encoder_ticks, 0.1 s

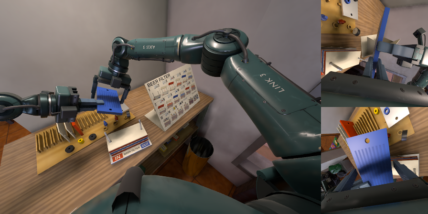R joints 106 1 -107 60 -44 65 37, 513 121 225, -10 49 -86, 18 -84 -50, 104. L joints 82 72 -82 122 -75 32 61, 463 144 236, 43 -76 -49, 10 -49 86, 11. Torso joints 419. Base. Camera 111 -18 503, 73 -16 -67, -21 -98 0
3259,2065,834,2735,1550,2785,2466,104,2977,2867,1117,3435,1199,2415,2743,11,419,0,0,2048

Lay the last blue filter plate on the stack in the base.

3259,2065,834,2736,1550,2785,2467,81,2976,2869,1118,3437,1199,2412,2741,7,419,0,0,2048
